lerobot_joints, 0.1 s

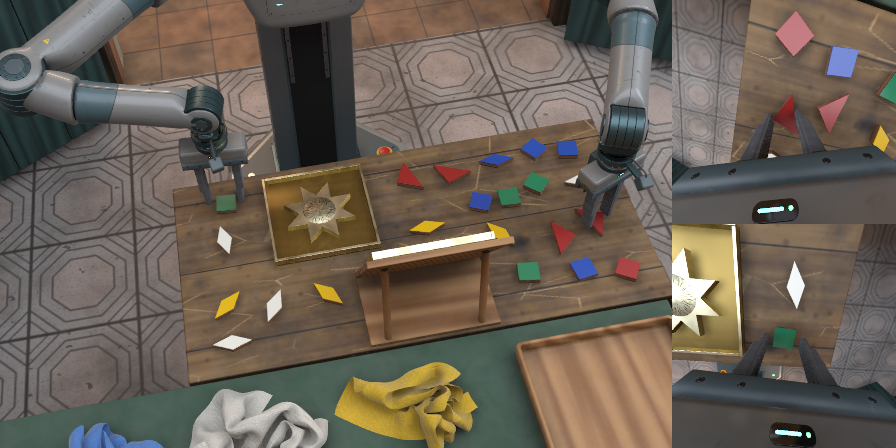R joints 85 54 -99 132 -101 82 -96, 442 -249 38, 0 0 -100, -8 -100 0, 57. L joints 86 58 -98 81 -90 78 -134, 644 486 22, 0 0 -100, 39 -92 0, 40. Torso joints 663. Base. Camera 1609 -151 1471, -59 7 -81, 18 98 -5
{"right_j1.pos": 85.0, "right_j2.pos": 54.5, "right_j3.pos": -99.1, "right_j4.pos": 132.5, "right_j5.pos": -101.2, "right_j6.pos": 82.5, "right_j7.pos": -96.4, "right_grip.pos": 44, "left_j1.pos": 85.8, "left_j2.pos": 57.8, "left_j3.pos": -98.4, "left_j4.pos": 80.7, "left_j5.pos": -90.4, "left_j6.pos": 77.6, "left_j7.pos": -134.2, "left_grip.pos": 31, "t1.pos": 662.5, "forward.pos": 0.0, "left.pos": 0.0, "turn_left.pos": 0.0}

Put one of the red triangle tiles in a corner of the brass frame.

{"right_j1.pos": 85.0, "right_j2.pos": 54.5, "right_j3.pos": -99.1, "right_j4.pos": 132.4, "right_j5.pos": -101.2, "right_j6.pos": 82.5, "right_j7.pos": -96.5, "right_grip.pos": 44, "left_j1.pos": 85.9, "left_j2.pos": 57.8, "left_j3.pos": -98.3, "left_j4.pos": 80.9, "left_j5.pos": -90.3, "left_j6.pos": 77.8, "left_j7.pos": -133.8, "left_grip.pos": 28, "t1.pos": 662.5, "forward.pos": 0.1, "left.pos": 0.1, "turn_left.pos": 0.0}
